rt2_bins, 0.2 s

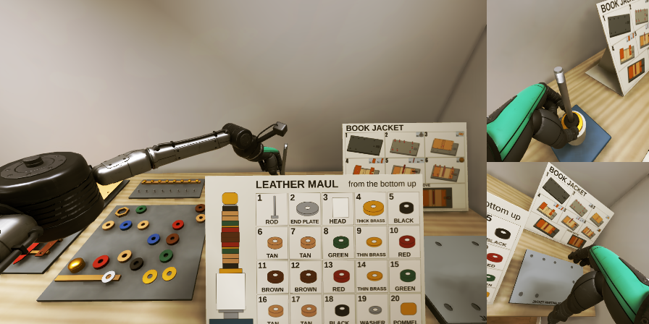R 379 -425 251, 0 0 -100, 97 -26 0, 96, tips 15 -12 123, 21 106 124, 4 106 125, -13 107 122, -28 104 102. L 648 -75 133, -14 -44 -89, -96 29 1, 15, tips 15 -26 124, 15 -66 126, 7 -45 63, -10 -43 56, -22 -42 51. Base. Camera 158 6 466, 87 6 -49, 7 -100 -1

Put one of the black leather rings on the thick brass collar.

0 128 128 128 128 128 128 0 128 128 128 128 128 128 128 128 128 128 128 128 128 128 128 128 128 128 128 128 128 218 128 133 129 127 122 130 128 128 128 128 128 129 128 128 129 128 128 128
